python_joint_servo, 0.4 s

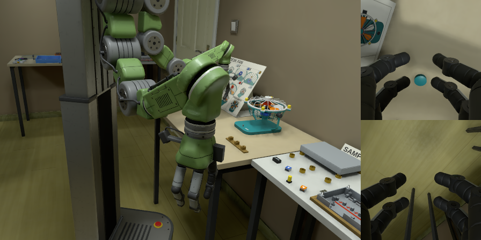R joints 50 -2 42 77 109 161 -11, 352 -519 155, 0 0 -100, 34 94 0, 35, tips 19 -26 146, 18 25 147, -18 25 147, -18 -25 146. L joints 38 -4 38 77 120 146 139, 402 450 110, -2 1 -100, -56 -83 0, 28, tips 18 22 146, 18 -22 147, -18 -22 147, -18 22 147. Torso joints 764. Base. Camera 373 -1008 516, -11 93 -36, 99 14 5
right.servo_j([0.874, -0.028, 0.741, 1.337, 1.898, 2.813, -0.200])
right.gripper.move(0.035)
right.move_thumb(0.019, -0.026, 0.146)
right.move_index(0.018, 0.025, 0.147)
right.move_middle(-0.018, 0.025, 0.147)
right.move_ring(-0.018, -0.025, 0.146)
left.servo_j([0.656, -0.064, 0.661, 1.349, 2.092, 2.557, 2.420])
left.gripper.move(0.028)
left.move_thumb(0.018, 0.022, 0.146)
left.move_index(0.018, -0.022, 0.147)
left.move_middle(-0.018, -0.022, 0.147)
left.move_ring(-0.018, 0.022, 0.147)
torso.move(0.764)
base.move(0.000, 0.000, 0.000)

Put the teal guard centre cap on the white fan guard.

right.servo_j([0.874, -0.026, 0.738, 1.337, 1.899, 2.811, -0.197])
right.move_index(0.018, 0.026, 0.147)
right.move_middle(-0.018, 0.026, 0.147)
left.servo_j([0.841, -0.101, 0.547, 1.407, 2.263, 2.350, 2.318])
left.move_middle(-0.018, -0.023, 0.147)
left.move_ring(-0.018, 0.023, 0.147)
